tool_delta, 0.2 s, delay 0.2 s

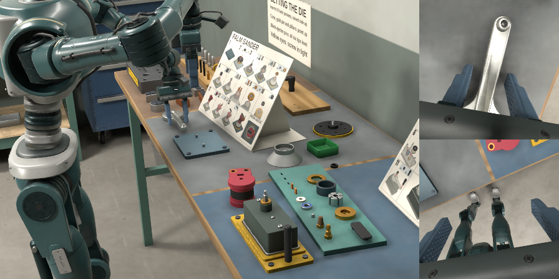R -75 503 1611, 0 100 0, 11 0 -99, 110. L -156 813 2108, 7 97 -22, -95 0 -31, 45. Base. Camera 832, -2 39 92, 100 6 0

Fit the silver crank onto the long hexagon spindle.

R500500500 L500500500500500500456 B500500500
